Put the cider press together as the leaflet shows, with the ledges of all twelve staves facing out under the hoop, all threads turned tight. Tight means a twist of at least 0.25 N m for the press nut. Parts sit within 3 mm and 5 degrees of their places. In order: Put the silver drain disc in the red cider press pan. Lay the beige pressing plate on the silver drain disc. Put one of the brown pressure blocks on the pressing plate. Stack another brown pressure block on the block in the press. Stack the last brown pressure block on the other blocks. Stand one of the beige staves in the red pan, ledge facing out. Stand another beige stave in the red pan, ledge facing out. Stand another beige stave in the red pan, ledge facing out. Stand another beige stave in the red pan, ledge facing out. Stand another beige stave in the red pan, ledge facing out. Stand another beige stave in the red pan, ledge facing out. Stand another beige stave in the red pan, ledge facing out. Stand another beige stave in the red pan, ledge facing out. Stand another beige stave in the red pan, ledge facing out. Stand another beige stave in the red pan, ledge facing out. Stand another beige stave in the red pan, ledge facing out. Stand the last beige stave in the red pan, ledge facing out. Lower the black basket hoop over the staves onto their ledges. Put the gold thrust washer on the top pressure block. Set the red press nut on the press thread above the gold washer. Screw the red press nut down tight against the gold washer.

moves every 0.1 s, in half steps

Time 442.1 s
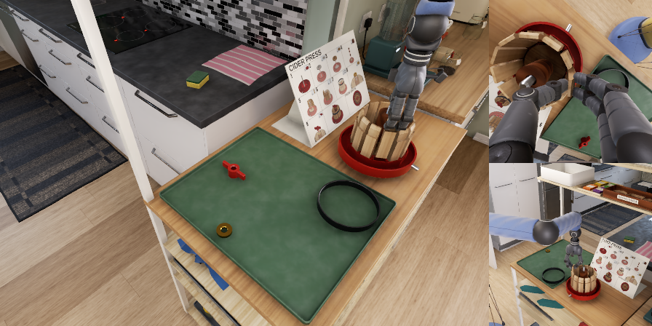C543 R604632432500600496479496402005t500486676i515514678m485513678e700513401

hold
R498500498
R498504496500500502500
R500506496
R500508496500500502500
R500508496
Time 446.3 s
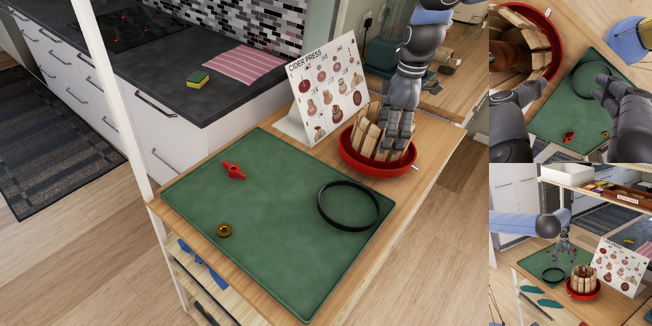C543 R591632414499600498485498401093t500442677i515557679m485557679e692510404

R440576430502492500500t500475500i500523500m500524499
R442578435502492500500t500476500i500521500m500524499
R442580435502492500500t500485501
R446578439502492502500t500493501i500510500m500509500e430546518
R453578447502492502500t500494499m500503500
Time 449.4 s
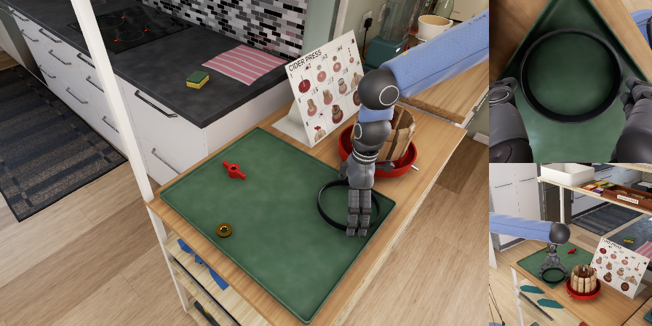C543 R572676394501600499495499400152t500396668i515605669m485605669e663535412

Ri500501500
Rt500501501i500497502m500495503
Rt500502502i500496503m500493504
Ri500495503m500494504
Rt500503503i500496503m500495503
Rt500504503i500496503m500496503
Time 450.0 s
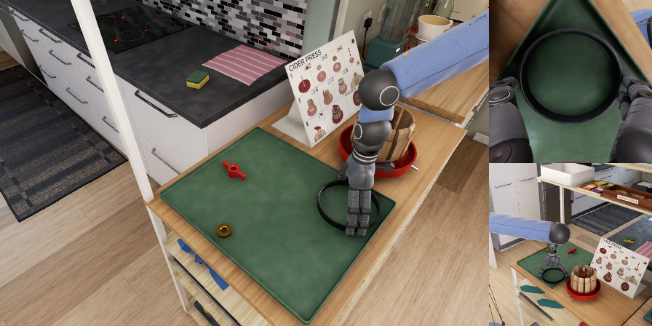C543 R572676394501600500495500400152t500396669i515601672m485599673e663535412

Rt500506504i500496503m500495503
Rt500507504i500495503m500501500
Rt500506503i500495503m500501499
Rt500504501i500497501m500495502
Rt500511505i500491504m500487506
Rt500518507i500484506m500481507
R500498498t500520507i500483506m500481507
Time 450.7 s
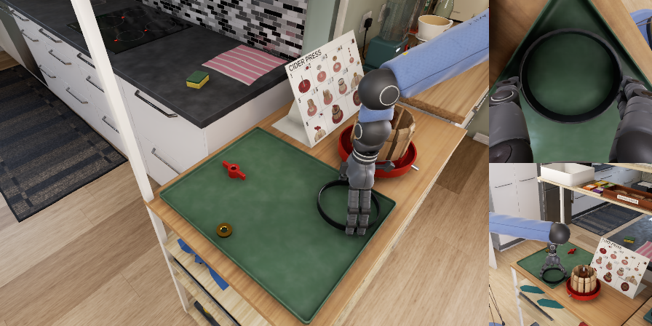C543 R572675394501600499495499400152t500402673i515597675m485597674e663535412

Rt500520508
hold
hold
R500476498
R500450498
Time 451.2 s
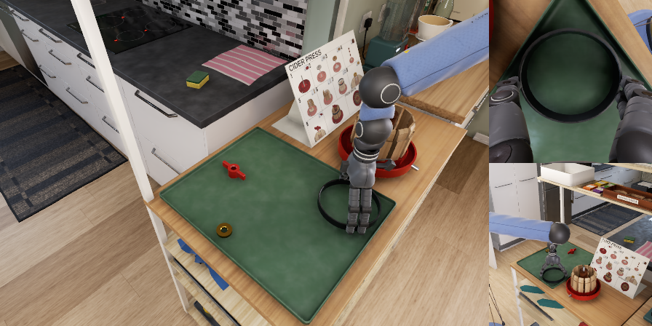C543 R572673394500600499495500400152t500402673i515595675m485596675e664535412

R506416508e524454497
R514392520e540436497
R521380537
R529382543
R533380553e560436481
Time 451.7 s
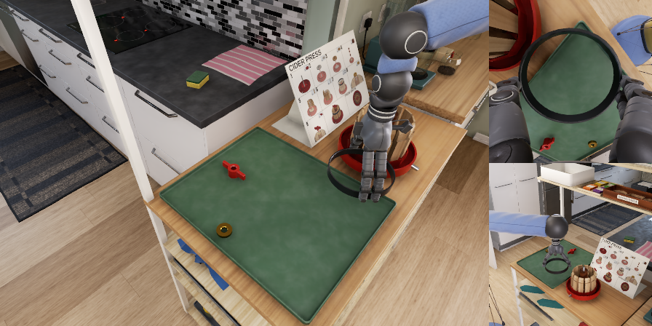C543 R578646402500600500495500400152t500402673i515595675m485596675e675520410

R535386557e554438481
R538392565e555448479
R544400573e557456477
R556422581e559472475
R562434592e551482477
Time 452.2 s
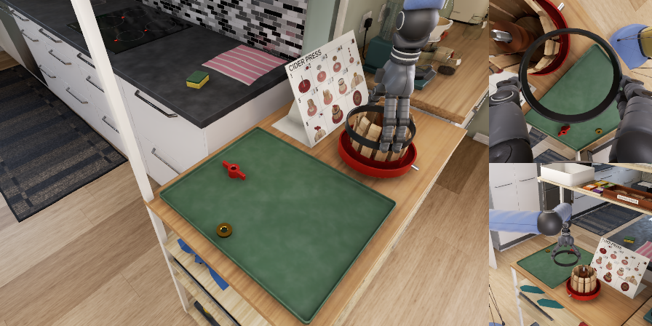C543 R590622422500600499495499400152t500402673i515595675m485596675e690507404

R566456600e549488479
R568474602e538492483
R568494602e518480488
R564508594e512486492
R542530565e502506500
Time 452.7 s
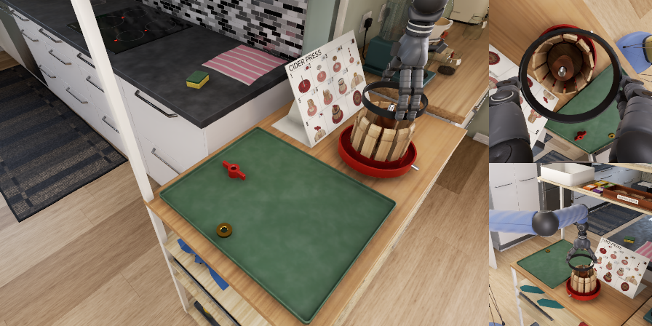C543 R607620448500600499495499400152t500402673i515595675m485596675e698503400

R521550531e496524506
R506554508e492526508
R500544498e496524506
R498522496e496514504
Re498506502
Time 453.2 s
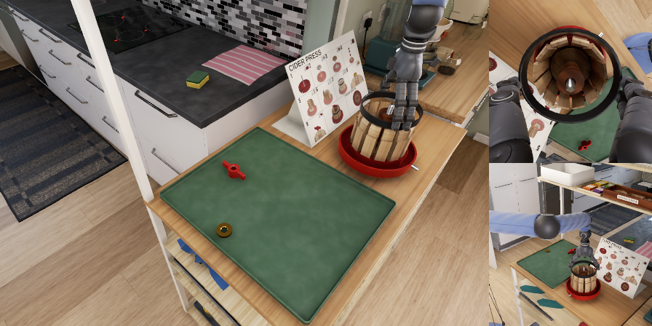C543 R608632451501600500495500400152t500402673i515595675m485596675e697508401

hold
hold
R500496496
hold
R498498496
R498502496
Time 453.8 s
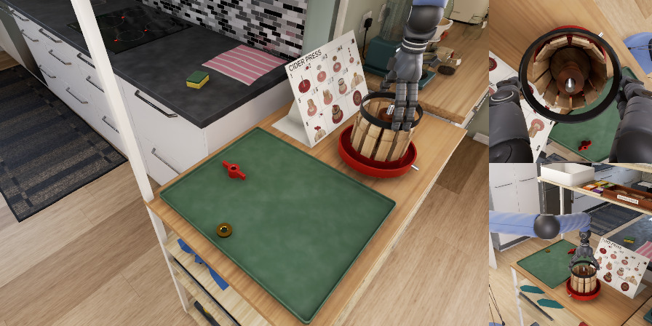C543 R608632450501600500495500400152t500402673i515595675m485596675e697508401

R498506496
R498506496
R498506498
R498506498
R500506496
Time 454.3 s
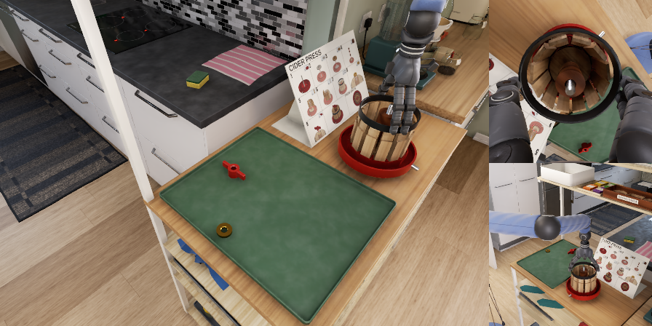C543 R608635450501600500495500400152t500402673i515595675m485596675e696509402

R500506496
R500506496
R500508498
R498508498
R498506496
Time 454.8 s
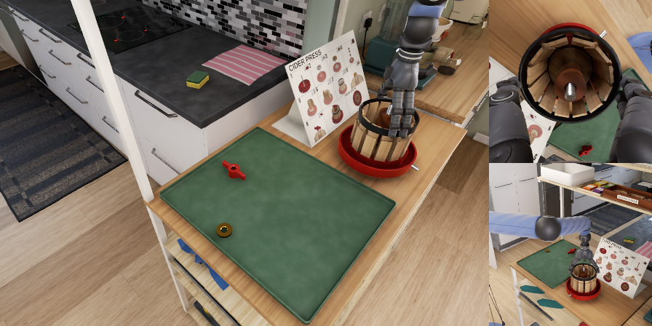C543 R608638451501600500495500400152t500402673i515595675m485596675e696511402

R498504496
R500506496
R500506496i500486506m500482507
R500506496
R498506496
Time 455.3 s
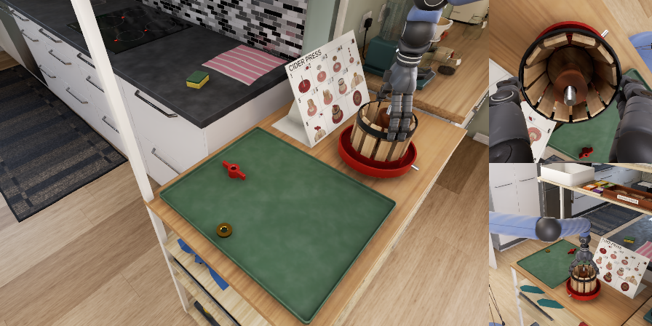C543 R608641450501600500495500400152t500402673i515596675m485596675e696512403

R498508496
R498508496
R500506498e492504504
R500502498e496502502
R500494496e502510500
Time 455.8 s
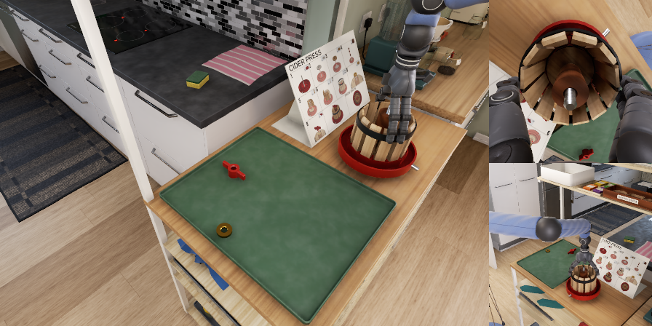C543 R608643450501600500495500400152t500402673i515596675m485596675e695512403

Re502512500
hold
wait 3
R498496498t500510505i500493503m500491504
Rt500499500i500500501m500500501
Rt500499499i500501499m500501499
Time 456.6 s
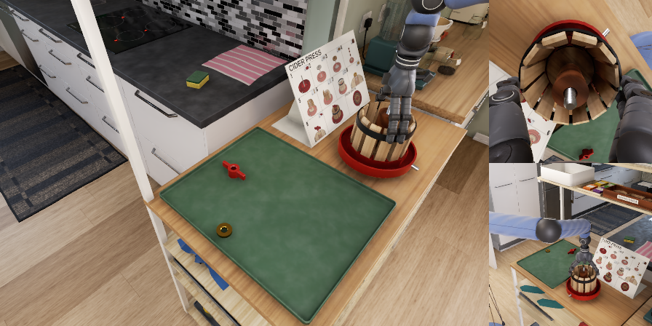C543 R608643450501600500495500400152t500400673i515597675m485598675e695513403

R500498496t500498498i500502498m500502498
Rt500497497i500503497m500503497
Rt500493495i500508494m500508494
Rm500507495
hold
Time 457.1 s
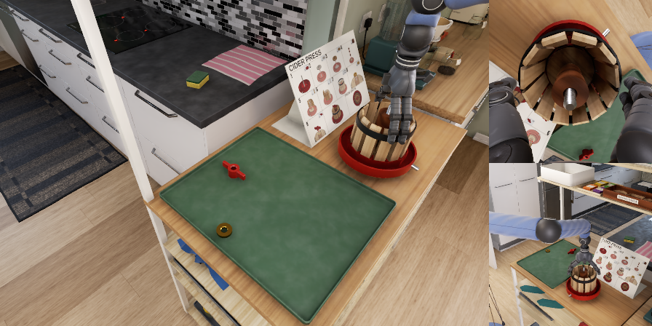C543 R608643450501600500495500400152t500394668i515603670m485604669e695513403

Rt500499499
hold
R500488496
R500472496
R498452498
R498436498e508476494
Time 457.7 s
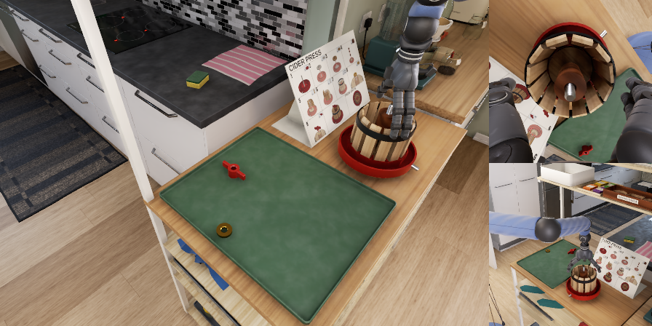C543 R608637451500600500495500400152t500393667i515605668m485606668e697512402

R498434496e506472494
R500444496
R498466496
R498484498
hold
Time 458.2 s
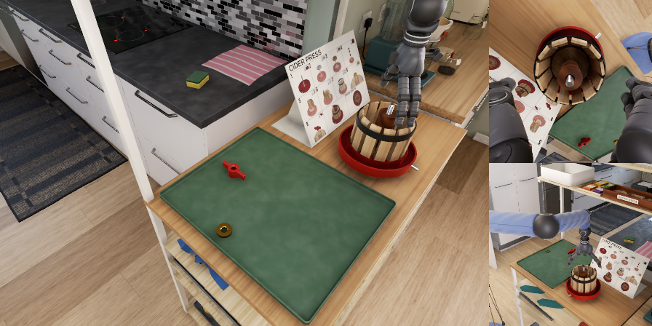C543 R608627450501600500495500400152t500393667i515605668m485606668e698507401

hold
R500498496
Rt500501501i500499501m500499501
Rt500504503i500496503m500495503
Rt500509507i500490507m500490507
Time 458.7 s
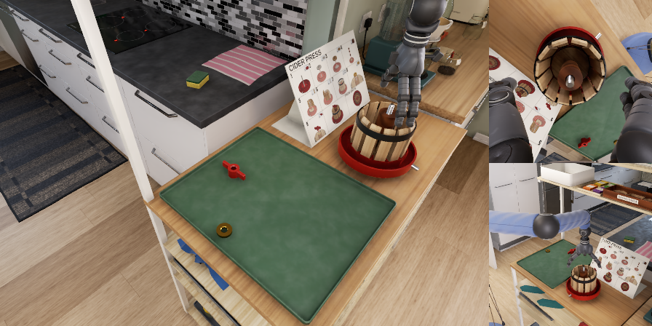C543 R608627450501600500495500400152t500396669i515603670m485603670e698507401

Rt500512508i500487508m500487508
Rt500511507i500489507m500489507
hold
Rt500503501
Rt500501500
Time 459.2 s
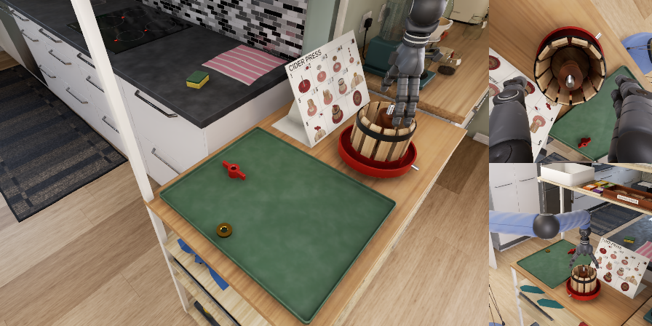C543 R608628450501600500495500400152t500408677i515591678m485591678e698507401

hold
R488498490t500508500i500491500m500491500
R471500479500496500500t500512500i500488500m500488500
R445506465500490500500t500511500i500489500m500489500
R419510450500486500500t500509499i500490499m500489499e445502523
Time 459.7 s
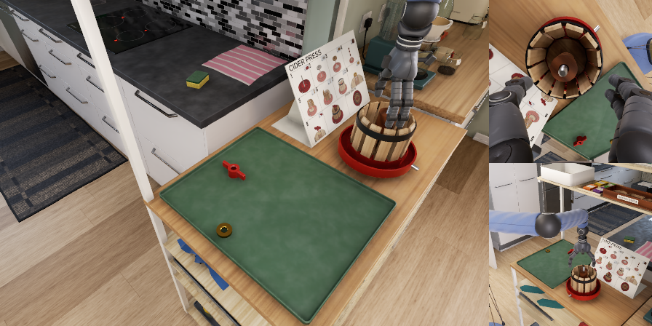C543 R600629446501600500500500400135t500420677i515578679m485578678e694507403

R402514438500482500500t500507500i500489500m500489500e431500526
R392516431500482500500t500506500i500489500m500489500e419502528
R392520431500482500500t500506500i500489500m500488500e419506526
R392520431500480502500t500507500i500489500m500488500e411514526
R394522431500480502500t500508500i500489500m500488500e407516524
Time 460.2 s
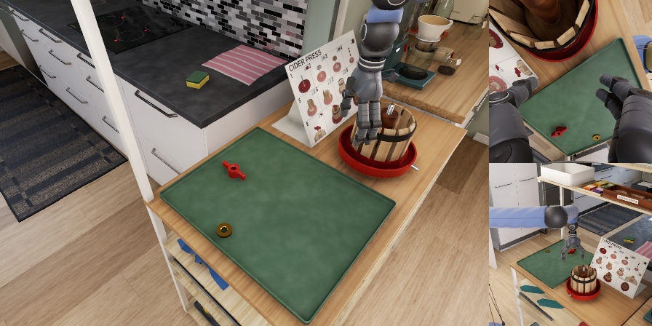C543 R573634429501600500517500401106t500431677i515560678m485559678e673507410

R392524429500482502500t500508500i500489500m500488500e405512520
R392528431500482502500t500509500i500488500m500488499
R392528433500480502500t500509500i500488496m500488493
R392528433500480500500t500509500i500488490m500488487
R394530431500480500500t500509499i500488484m500493490e388522505
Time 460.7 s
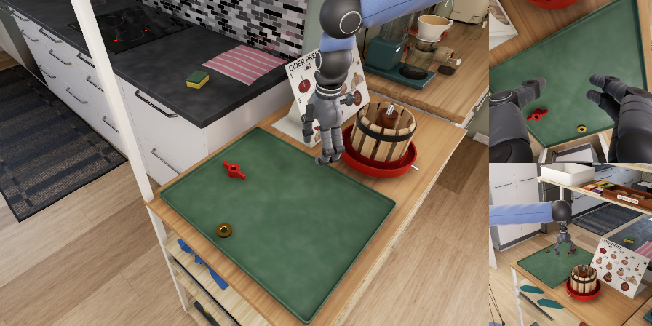C543 R547642413501600500532500405076t500443677i515543674m485541671e645511414

R392530429500482502500t500509499i500496493m500496493e390522501
R392530431500482502500t500512491i500497493m500497494e388524495
R394530433500482502500t500512487m500498496e390528491
R394532431500480502500t500510490i500499500m500500499e388530485
R392528433500480502500t500507500i500496498m500496498
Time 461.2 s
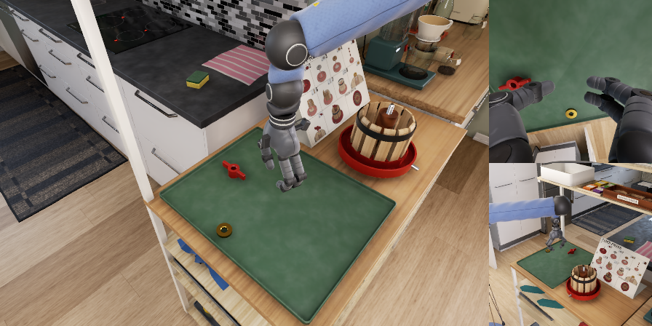C543 R519650396500600500548500412052t500461665i515536662m485535662e615516412

R394534431500482500500t500500499i500500499m500500499
R394532433500482502500t500501497i500500499m500500499
R394530431500482502500t500503497i500497499m500497499e391528465
R400534433502482502500t500499498i500501500m500501500
R405538440502482502500t500499497
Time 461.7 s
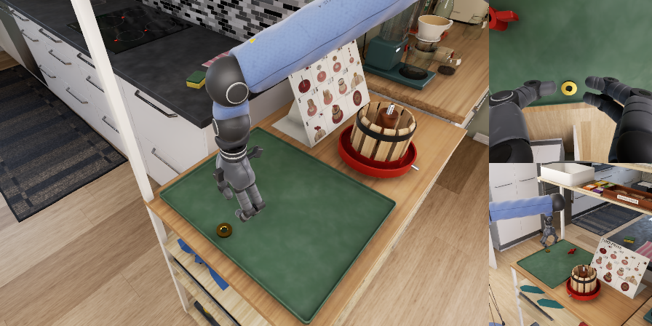C543 R489661377500600500563499422047t500464662i515534661m485533661e585524403

R429546454500486502500
R463546475
R490536490
R500516498502500502500m500501501
hold
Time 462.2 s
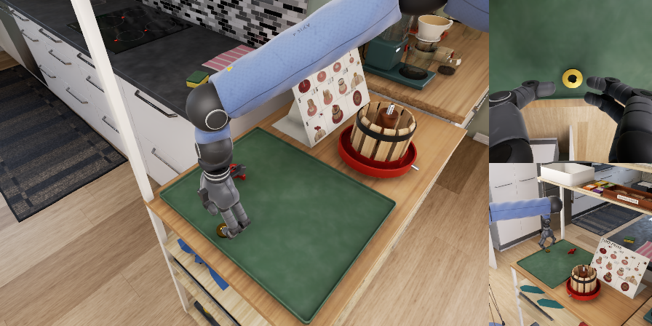C543 R482669373500600500566500425049t500463660i515535661m485535661e574532398

hold
R502500496
R504504496
R504514496
R502522496
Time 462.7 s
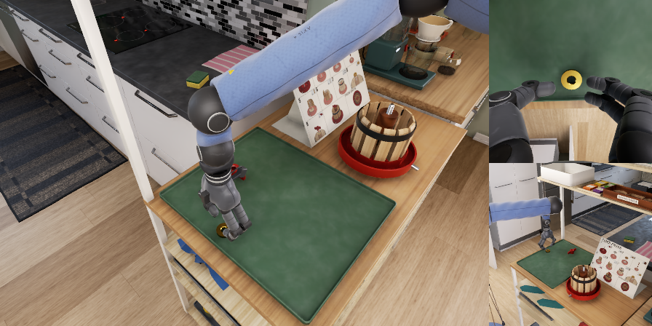C543 R482672373500600500566500425050t500463660i515535661m485536662e574533398

R500532496
R498534498
R498528498
R500518498
R502508498
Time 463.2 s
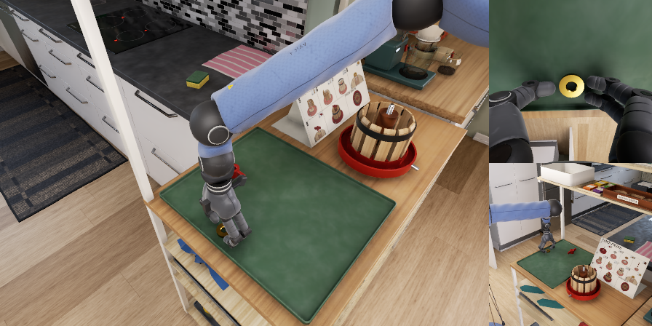C543 R482679373500600500566500425050t500463660i515535661m485536662e573538397

R500502498
hold
Rt500504498i500496498m500496498
Rt500505498m500495498
Rt500504499i500496499
Rt500504500i500495500m500495500
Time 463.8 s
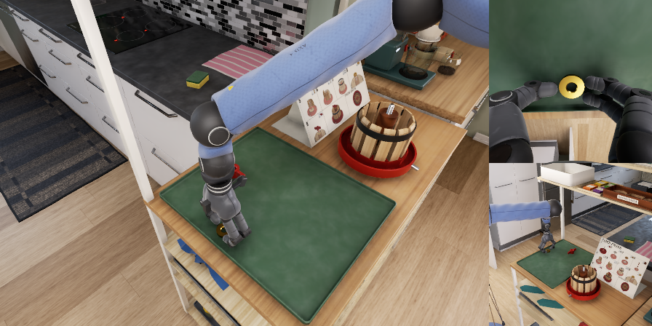C543 R482679373500600500566500425042t500468658i515532660m485532660e573539397

Rt500506500m500495500
Ri500495500m500495500
Ri500495500m500495500
Rt500497500i500499500m500499500
Rt500500499i500499499m500498499
